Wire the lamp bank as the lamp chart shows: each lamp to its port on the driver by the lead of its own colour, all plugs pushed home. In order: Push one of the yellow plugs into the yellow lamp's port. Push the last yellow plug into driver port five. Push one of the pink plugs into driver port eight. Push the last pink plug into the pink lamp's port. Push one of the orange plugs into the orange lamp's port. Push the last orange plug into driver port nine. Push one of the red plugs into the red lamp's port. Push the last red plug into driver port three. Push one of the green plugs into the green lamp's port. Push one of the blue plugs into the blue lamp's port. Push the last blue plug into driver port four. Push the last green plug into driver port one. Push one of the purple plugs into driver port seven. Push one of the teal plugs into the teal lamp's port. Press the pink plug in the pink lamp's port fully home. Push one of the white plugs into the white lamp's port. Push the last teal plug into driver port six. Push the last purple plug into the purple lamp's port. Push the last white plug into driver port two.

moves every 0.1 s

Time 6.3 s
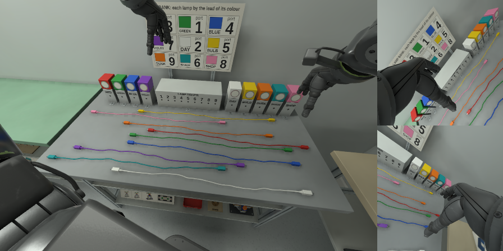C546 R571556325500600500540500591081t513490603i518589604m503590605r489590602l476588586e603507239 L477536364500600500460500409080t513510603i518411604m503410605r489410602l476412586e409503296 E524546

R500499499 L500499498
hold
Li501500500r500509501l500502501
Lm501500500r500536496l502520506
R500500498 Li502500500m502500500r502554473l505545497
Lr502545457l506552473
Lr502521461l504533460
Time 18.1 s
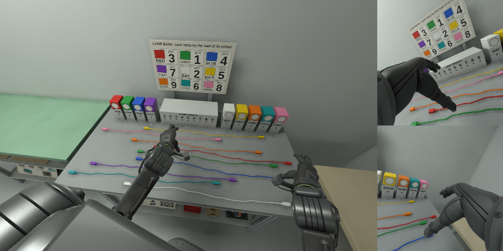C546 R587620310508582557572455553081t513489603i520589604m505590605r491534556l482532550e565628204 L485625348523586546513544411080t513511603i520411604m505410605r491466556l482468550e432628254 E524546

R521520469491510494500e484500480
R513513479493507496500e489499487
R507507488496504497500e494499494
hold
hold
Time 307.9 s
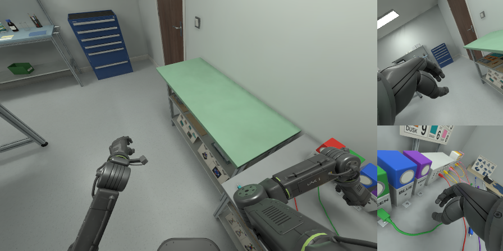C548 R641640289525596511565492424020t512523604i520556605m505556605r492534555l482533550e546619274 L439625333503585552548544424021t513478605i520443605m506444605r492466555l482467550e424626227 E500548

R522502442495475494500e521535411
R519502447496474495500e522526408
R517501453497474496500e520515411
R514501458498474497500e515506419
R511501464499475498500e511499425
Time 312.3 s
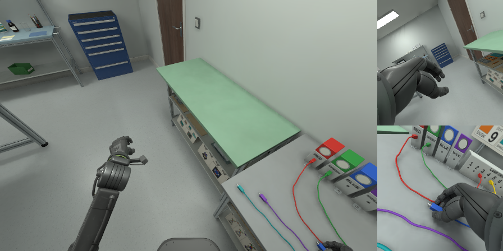C548 R614663254490597523591500542014t513526605i520553606m505552605r492534556l482533550e554601175 L439625334503585552548545424021t513478605i520443605m506444605r492466555l482467550e424626228 E500548

Rt500506500i500493500m500495500
Rt500501500i500497500m500499500
Rt501511496i499495498m500496498r500500499l500500499
Rt502520492i498491496m500491496r500500497l501500498
Rt503526488i497488494m499488494
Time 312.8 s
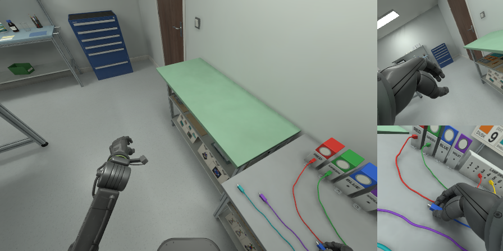C548 R614663254490597523591500542008t512529605i520550606m505550605r492534555l482533549e554601175 L439625334503585552548545424021t513478605i520443605m506444605r492466555l482467550e424626228 E500548

Rl501500498
Ri498487495m499487494r500500498l501500498
Rr500500498
Rr500500498l500500498
hold
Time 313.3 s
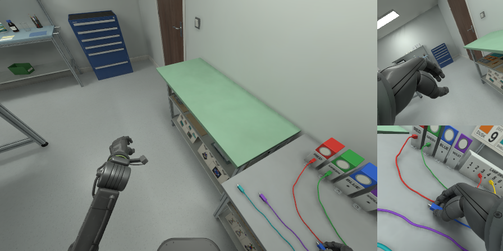C548 R614663254490597523591500542007t512530604i521549605m505550605r492534551l483533546e554601176 L439625334503585552548545424021t513478605i520443605m506444605r492466555l482467550e424626228 E500548

Rr500500498l500500498
hold
R500494500
R500483500m500488494r500501498l500501499
R504470501501502499500t503521491i497488495m500489495l500501499
R511461502501505498500t502517494i497490496m500491496l500501499
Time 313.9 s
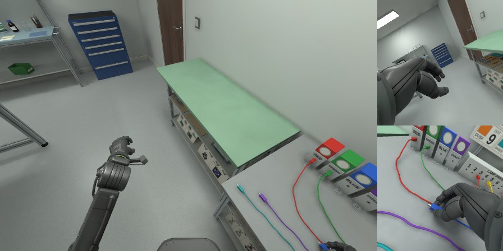C548 R614658254490597523591500541007t513530604i521549605m506550605r492534548l482534544e554599174 L439625334503585552548545424021t513478605i520443605m506444605r492466555l482467550e424626228 E500548

R522463503501510497500r500501499l500501499
R534474505501516495500t503520492i498489496m499490495
R543486507502520493500t503523491i498488496m499489495l500501499
R548493509502523492500t504525489i498487495m499488494r499501499
R547497509502524492500e507537540
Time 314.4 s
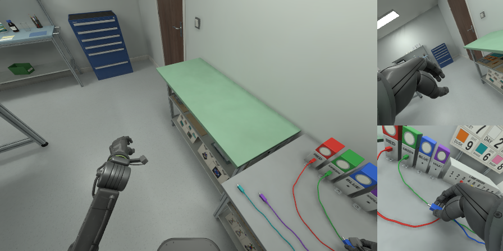C548 R628648256502596527597492521007t513529604i520549606m506550605r492535547l482535543e557607181 L439625334503585552548545424021t513478605i520443605m506444605r492466555l482467550e424626228 E500548

R544498508501525493500e510533541
R539499508500525493500t503525489r500501500e517525536
R535499508500525494500e523518530
R530499509500525494500e524515530
R526499509500525495500e519517535
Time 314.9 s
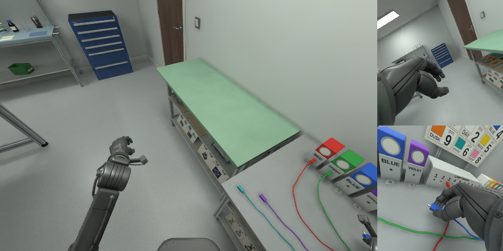C548 R644648259519595524598484487007t513529604i521549605m506550605r491536547l482535543e564617195 L439625334503585552548544424021t513478605i520443605m506444605r492466555l482467550e424626227 E500548

R520500511500526497500e513520542
R514500514500526498500
R508499517500526499500e499523559
R502499520501525501500e479527583
R497500524501525503500e465525604
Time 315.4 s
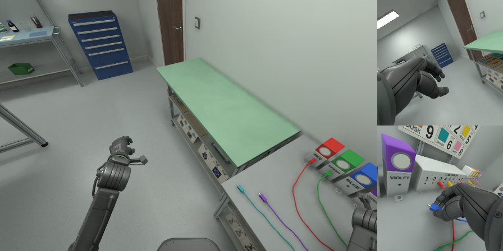C548 R651647265528595516586482453007t512529604i521549605m506550605r491536547l482535543e565626216 L439625334503585552548545424021t513478605i520443605m506444605r492466555l482467550e424626228 E500548

R492501529502525504500e462514614
R489502536503525505500t505525489e468499612
R488502542504524506500e476486604
R488502546505523506500e483476596
R488502550506523506500e489468587
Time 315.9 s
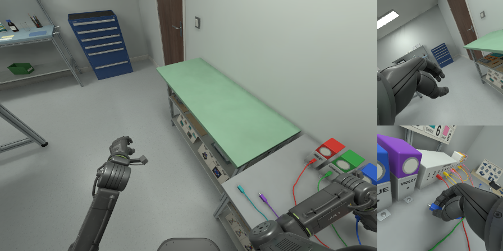C548 R648648278526596512566491425007t513529604i521549605m507549605r491536547l482535543e554626259 L439625334503585552548544424021t513478605i520443605m506444605r492466555l482467550e424626227 E500548

R489501548505520505500e494466572
R490500541504516504500e498469555
R493499528503511503500t504522491i497489496m498489495e499477536
R496499515t504518493i497491496m498491496
hold
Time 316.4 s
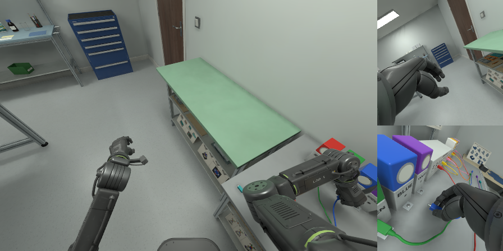C548 R644649293523596512548499412008t514529605i521549606m505549605r491536547l482535543e552615280 L439625333503585552548544424021t513478605i520443605m506444605r492466555l482467550e424626227 E500548

Rm499492496
Rt502519493
hold
hold
hold
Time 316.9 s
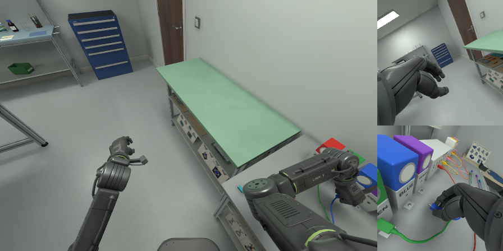C548 R644649294523597512548500412008t514529605i520550605m505549605r491536547l482535543e552615281 L439625334503585552548544424021t513478605i520443605m506444605r492466555l482467550e424626227 E500548

R499499498
R499499497
hold
hold
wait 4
Rt501519493m500493497
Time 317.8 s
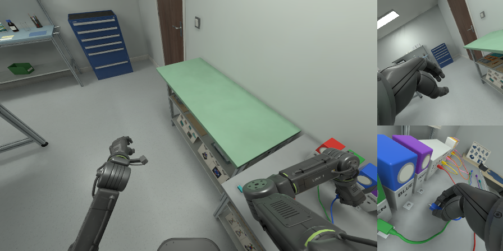C548 R644649293523597512548500412008t514529605i520550605m505549605r491536547l482535543e552615281 L439625334503585552548544424021t513478605i520443605m506444605r492466555l482467550e424626227 E500548

hold
R501500500
R507503503501498500500
R516507507501496499500
R523509510501495499500e518495506
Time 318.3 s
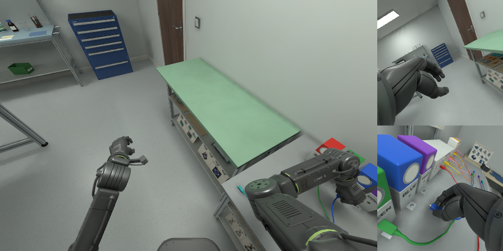C548 R647650295523596513550500413008t513529605i520549605m505549605r491536547l482535543e554615281 L439625334503585552548544424021t513478605i520443605m506444605r492466555l482467550e424626227 E500548

R526509512501496498500t502520492m499491496e519490511
R523506511501497499500t502522491i498489496m499490495e518487513
R519503510501498499500t502524489i498488495m499489494e516487512
R514500507t503525488i498487495e512489510
R510499505t503525489e509491509
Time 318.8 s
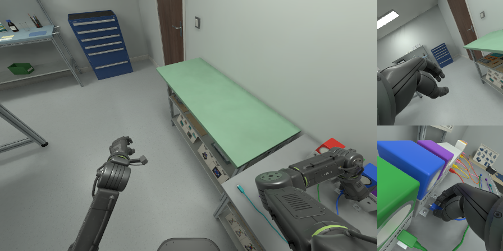C548 R656653299524596515553500415007t513529604i520549605m504549605r491536547l482535543e561611285 L439625334503585552548544424021t513478605i520443605m506444605r492466555l482467550e424626227 E500548

R507498504t502519493i498490497m500492497e507493507
R505499503t501518494
R504500503t501518493
R503500502
Rt502520491i498488495m500490495
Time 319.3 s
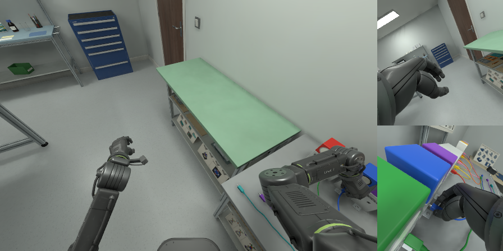C548 R658653301524596515553500415008t512530604i520550606m504550606r491536547l482535543e564609287 L439625334503585552548544424021t513478605i520443605m506444605r492466555l482467550e424626227 E500548

R502499501t503522490m500489494
Rt504524489i498486494m500488494
hold
hold
R501500503t504529486i496484493m500486493
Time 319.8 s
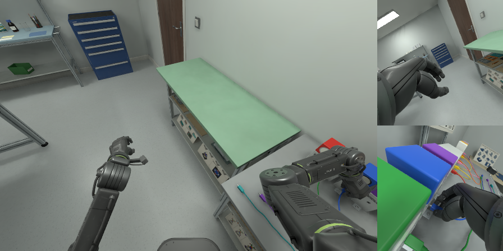C548 R658652301524596515553500415007t512529604i521549605m504549605r491536547l482535543e564608287 L439625334503585552548544424021t513478605i520443605m506444605r492466555l482467550e424626227 E500548

R502500504t507539475i495478489m500480488
R503500505t507541473i495477488
R504500505i497476488m501480488
R506501506
R506501506
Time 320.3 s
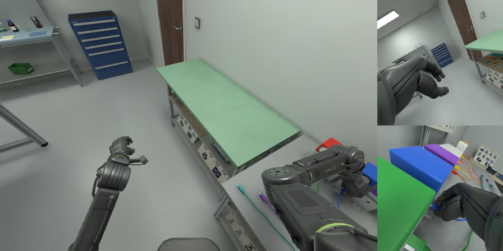C548 R659653302524596514552500415006t512531604i520550606m505549605r491536547l482535543e566608288 L439625334503585552548545424021t513478605i520443605m506444605r492466555l482467550e425627228 E500548

R506501507
R506501507
hold
R504502504
R504502504
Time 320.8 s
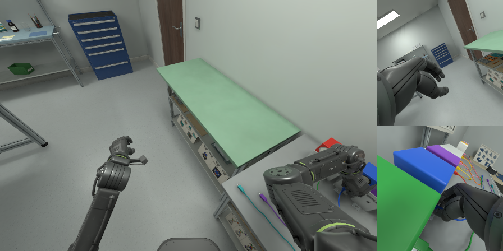C548 R660653303524596514552500415006t512531604i519550606m505549605r491536547l482535543e567607288 L439625334503585552548545424021t513478605i520443605m506444605r492466555l482467550e425627228 E500548

R504501503
R504501504
hold
R503501505
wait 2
R501500502t503523490i498487495m500489495
R499500499500500500500t500499500i500499500m500499500
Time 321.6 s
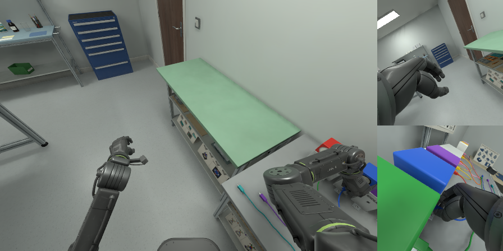C548 R660652303524596515552500415007t512530604i519551606m505550605r491536547l482535543e567607288 L439625334503585552548545424021t513478605i520443605m506444605r492466555l482467550e425627228 E500548

R499500498i500501500m500501500
Rt500499500i500501500m500501500
R499499499t500499499i500502499m500501499
R498497498t500498500i500502500m500502500
R494490496t500493500i500505499m500506499r500498502l500499503
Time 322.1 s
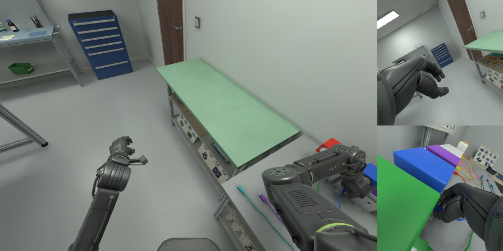C548 R659652302524596514552500415014t512527604i520554606m505553605r491536547l482535543e565608287 L439625334503585552548544424021t513478605i520443605m506444605r492466555l482467550e424626227 E500548

R488482493t501494501i500504500m500506500r500499502e484496508
R478476487500501501500i500502500m500503500r500498505l501498505
R469474482500503501500t501499500r500500504l500499503
R465476480499504501500i500499500m500499500r500499503l500500502e467507497
R465480480499504501500r500500502l500500501e472513489
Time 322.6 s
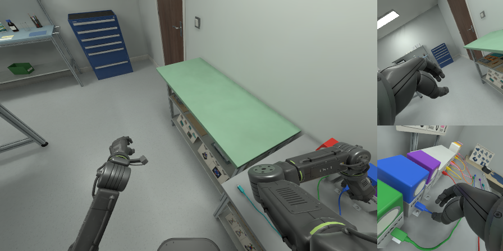C548 R649643296524596514550500413022t513522604i520557606m505557605r492534552l481534548e555607289 L439625333503585552548544424021t513478605i520443605m506444605r492466555l482467550e424626227 E500548

R472486484l500500501e480513488
R480491488499502501500r500500502e486508492
R488494493l501500501
R493496496500501501500r500500502
R496498497
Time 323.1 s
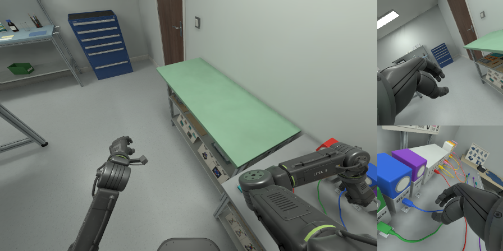C548 R642640292523597513548500412021t513523604i520556606m505557605r492534555l482533549e549611286 L439625334503585552548544424021t513478605i520443605m506444605r492466555l482467550e424626227 E500548

Rl500500501
hold
hold
hold
R497498501498497497500e495506493
R494497504496493494500e491512484
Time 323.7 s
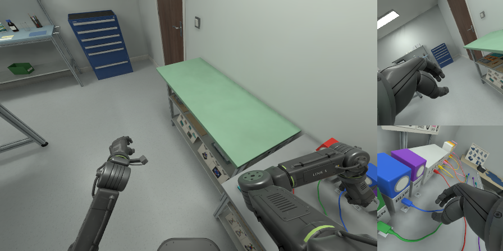C548 R642639292524596512549499413021t513523604i520556606m505557605r492534556l482533550e548611285 L439625334503585552548544424021t513478605i520443605m506444605r492466555l482467550e424626227 E500548

R489496507494488490500e486520473
R486496509493485488500e485524464
R485495509492483486500e487527457
R484495510492482486500e491526452
R484495512493481486500e496524450
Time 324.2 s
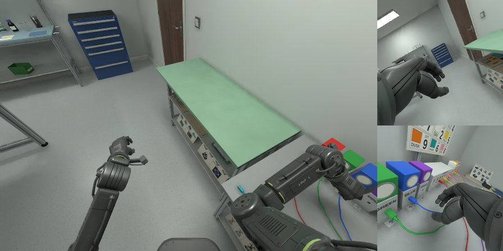C548 R637637296539592508565480427021t513522604i520556606m505557605r492534556l482533550e543620271 L439625334503585552548544424021t513478605i520443605m506444605r492466555l482467550e424626227 E500548

R483495514494481486500e502522449
R483496517494480486500e507519449
R482496519495480486500e513516451
R481496521496479487500e518512453
R480495523498479487500e523509456
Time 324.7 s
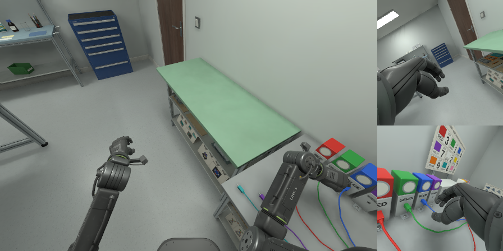C548 R630635304553584514576460449021t513522604i520556606m505557605r492534556l482533550e546628251 L439625334503585552548544424021t513478605i520443605m506444605r492466555l482467550e424626227 E500548

R479495526499478488500e524506461
R477495527499477489500e518504469
R475495528499477490500
R473494528499476491500
R471494528500476492500
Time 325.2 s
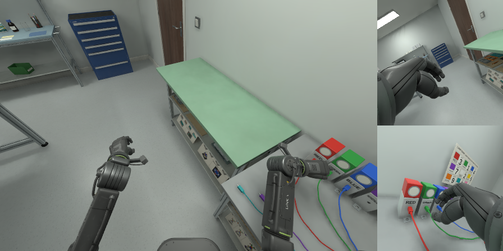C548 R620633316558576530581447475021t513522604i520556606m505557605r492534556l482533550e552630239 L439625334503585552548544424021t513478605i520443605m506444605r492466555l482467550e424626227 E500548

R469494527500475494500
R466494526500475495500
R464493526500475496500e516498483
R462492524500475497500e530497483
R460493522499475499500e540495485
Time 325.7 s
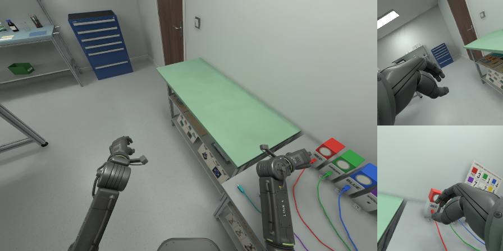C548 R605630328549572549581442504021t513522604i520556606m505557605r492534556l482533550e557629232 L439625334503585552548544424021t513478605i520443605m506444605r492466555l482467550e425626227 E500548

R459494519498474500500e535495487
R457494516497474500500e526495489
R456493512496475500500e519495491
R455493509495475501500e514496492
R454493505494475501500e508497492
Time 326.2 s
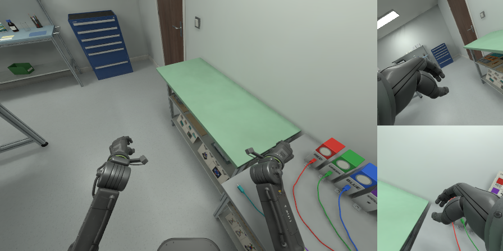C548 R587628334530576558575444535021t513522604i520556606m505557605r492534556l482533550e567628228 L439625334503585552548544424021t513478605i520443605m506444605r492466555l482467550e424626227 E500548

R453492503493475502500e508497493
R452492500493476502500e511497496
R452492499493476502500e515496499
R452493498493476502500e517496503
R454493498493477502500e517496506
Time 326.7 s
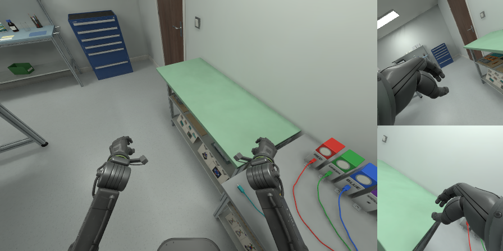C548 R566626335508582556559451564021t513522604i520556606m505557605r492534556l482533550e571626226 L439625334503585552548544424021t513478605i520443605m506444605r492466555l482467550e424626227 E500548

R461494498494481501500
R471495498495485501500
R482496499
R492497499498495501500
hold
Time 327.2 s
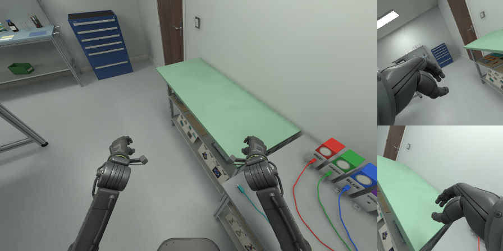C548 R556625334498585552548455575021t513522604i520556606m505557605r492534556l482533550e574626229 L439625334503585552548544424021t513478605i520443605m506444605r492466555l482467550e424626227 E500548

R500499499500499500500
hold
hold
hold
B498499497
B494494487
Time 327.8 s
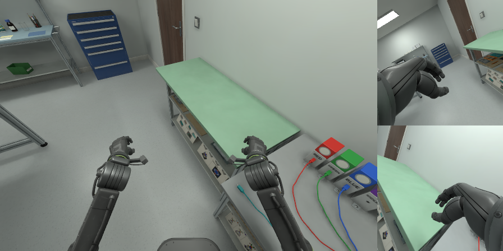C548 R556625334498585552548455576021t513522604i520556606m505557605r492534556l482533550e575625229 L439625334503585552548544424021t513478605i520443605m506444605r492466555l482467550e425626227 E500548

B487488473
B481482459
B475477447
B469473437
B465471430
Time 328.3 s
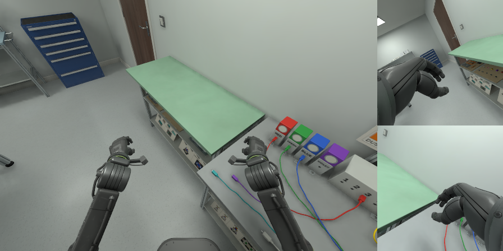C548 R556625333498585552548455576021t513522604i520556606m505557605r492534556l482533550e573625231 L439625333503585552548544424021t513478605i520443605m506444605r492466555l482467550e422626226 E500548

B464470426
B464469425
B464469427
B467472432
B471475440
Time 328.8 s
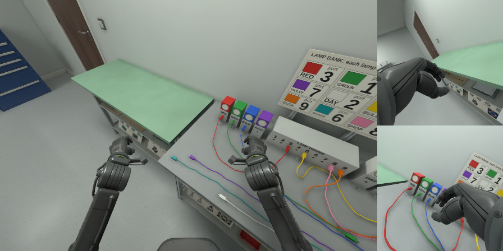C548 R556625334498585552548455575021t513522604i520556606m505557605r492534556l482533550e572626232 L439624334503585552548545424021t513478605i520443605m506444605r492466555l482467550e422626227 E500548

B476479451
B482484463
B489490477
B496495489
B498494490
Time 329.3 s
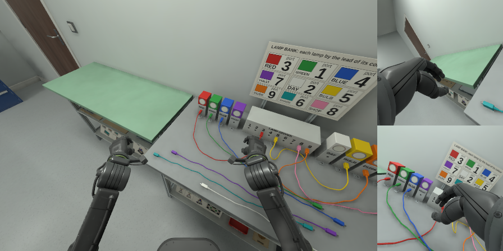C548 R556625334498585552548455575021t513522604i520556606m505557605r492534556l482533550e574626230 L439624334503585552548545424021t513478605i520443605m506444605r492466555l482467550e424626228 E500548

B497487479
B493477464
B490469451
B488462440
B486457432
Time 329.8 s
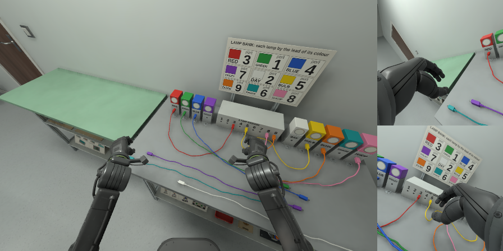C548 R556625334498585552548455575021t513522604i520556606m505557605r492534556l482533550e573625231 L440624334503585552548545424021t513478605i520443605m506444605r492466555l482467550e422626226 E500548

B484454427
B484454425
B484455427
B485457432
B487462439
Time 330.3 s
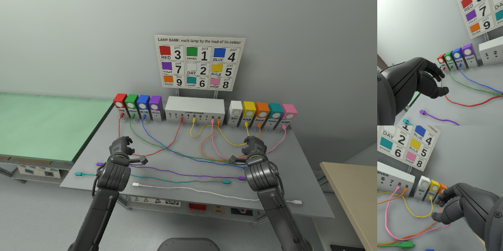C548 R556625334498585552548455576021t513522604i520556606m505557605r492534556l482533550e572625231 L439624334503585552548545424021t513478605i520443605m506444605r492466555l482467550e421626226 E500548

B490469449
B493476462
B496485476
B499493489
B501494490
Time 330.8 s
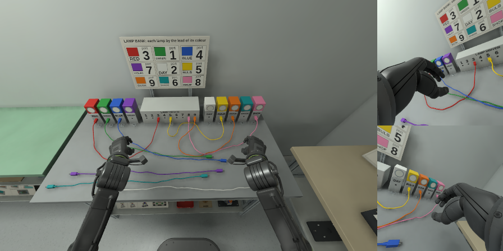C548 R555625334498585552548455575021t513522604i520556606m505557605r492534556l482533550e574626229 L439625334503585552548545424021t513478605i520443605m506444605r492466555l482467550e423626227 E500548

B504487480
B506478465
B507469451
B508462440
B510456432
